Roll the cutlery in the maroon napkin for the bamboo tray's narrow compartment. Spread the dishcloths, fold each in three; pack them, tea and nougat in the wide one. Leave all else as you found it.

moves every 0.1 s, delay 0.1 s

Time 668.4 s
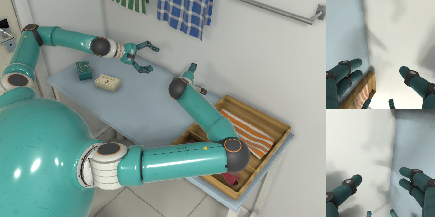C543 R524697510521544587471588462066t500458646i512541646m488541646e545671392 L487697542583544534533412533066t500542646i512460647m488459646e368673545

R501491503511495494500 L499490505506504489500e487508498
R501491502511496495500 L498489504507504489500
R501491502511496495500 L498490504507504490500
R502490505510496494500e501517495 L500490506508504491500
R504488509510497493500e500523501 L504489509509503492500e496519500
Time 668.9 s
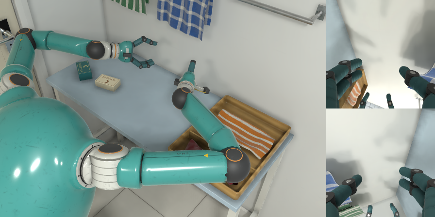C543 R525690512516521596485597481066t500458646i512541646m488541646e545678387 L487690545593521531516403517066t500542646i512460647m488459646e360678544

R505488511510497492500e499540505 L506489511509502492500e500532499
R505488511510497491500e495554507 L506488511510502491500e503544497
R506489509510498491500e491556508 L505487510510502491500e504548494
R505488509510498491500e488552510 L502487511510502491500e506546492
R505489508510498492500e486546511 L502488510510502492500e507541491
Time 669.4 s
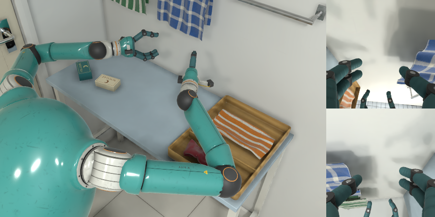C543 R527683517514503599500600497066t500458646i512541646m488541646e544697390 L490683550596503529502400501066t500542646i512460647m488459646e361695543

R504489507510498492500e485540512 L503489508510502492500e508535491
R503488506510498491500e486533511 L502489507509501491500e508530491
R502489506510498492500e487526511 L501489506509501491500e508525491
R502489505510498492500e488521510 L501489505510502492500e507521492
R501489504509498492500e489517509 L500489505510502492500e507517493
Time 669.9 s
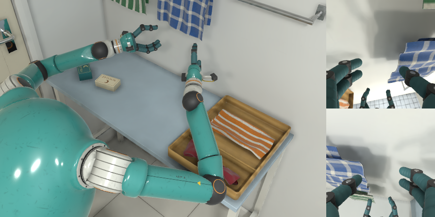C543 R529676521508483598515598516066t500458646i512541646m488541646e537717395 L491676554595483524487402482066t500542646i512460647m488459646e365712539

R500491503509498492500e491514508 L499490505510502492500e506515493
R499490503510498491500e492511507 L499490503510502492500
R499491502510498491500e493509507 L498492502509502492500
R499491501510498492500e495507506 L498492502509502492500
R499493501508498494500e497504505 L498493502508502493500
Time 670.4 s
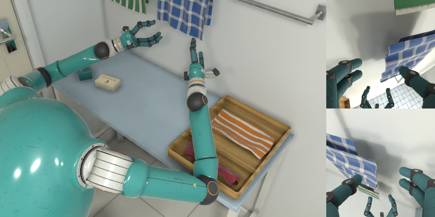C543 R529670522500465594530589534066t500458646i512541646m488541646e532724399 L490671556592465516472410466066t500542646i512459647m488459646e368719536

R499495501505498495500e498502503 L498494501506502495500
R499497500503499497500e498501502 L498497500503501497500
hold
L500500500
hold
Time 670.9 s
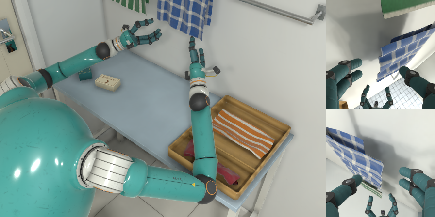C543 R528668522496458591535585540066t500458646i512541646m488541646e531725401 L489668556590458511466415460066t500542646i512459647m488459646e369721535

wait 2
R504497506 L505495506
R508495513 L509489512
R509493515 L510488513
R508493514 L510489512
R508491513500501501500 L511488511
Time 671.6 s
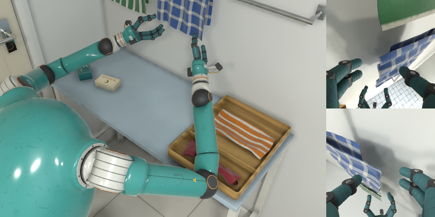C543 R531667527496458591535585540066t500458646i512541646m488541646e532721405 L492665560590458511465415460066t500542646i512459647m488459646e372716537

R508490511 L511489511e510483508
R504494507 L507494507e505488505
L502498502501499500500e502496502
L500499500e501500500
hold
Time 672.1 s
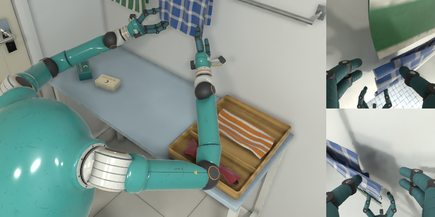C543 R534663531497458591534585540066t500458646i512541646m488541646e533717409 L496660564590458511466415459066t500542646i512459647m488459646e376710540

R501500500
hold
hold
hold
hold
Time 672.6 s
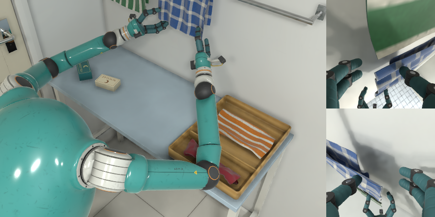C543 R534663531497458591534585540066t500458646i512541646m488541646e533717409 L496660564590458511466415459066t500542646i512459647m488459646e376710540

R500499500t500502500i500497500m500497500 L500499499t500497500i500503500m500503500
R500498499t500505500i500495500m500495500 L500498499t500495500i500505500m500505500
R499497499i500495500m500495500 L500498499499501500500t500495500m500505500
R499497499500499499500t500505500i500495500m500495500 L500497499t500495500i500505500m500505500
R500497499t500505500i500495500m500495500 Lt500495500i500505500m500505500
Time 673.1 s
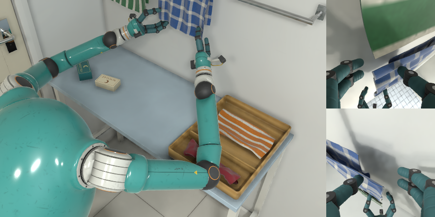C543 R534662531497458591534585540058t500462646i512537647m488537646e533717409 L496660564590458511465415460058t500538646i512463647m488463647e376710540

R500498500t500505500i500495500m500495500 L499498500t500495500i500505500m500505500
R500499500t500505500i500495500m500495500 Lt500495500i500505500m500505500
Rt500505500i500495500m500495500 L500499500t500495500i500505500m500505500
Rt500505500i500495500m500495500 Lt500495500i500505500m500505500
Rt500506500i500495500m500495500 Lt500495500i500505500m500505500
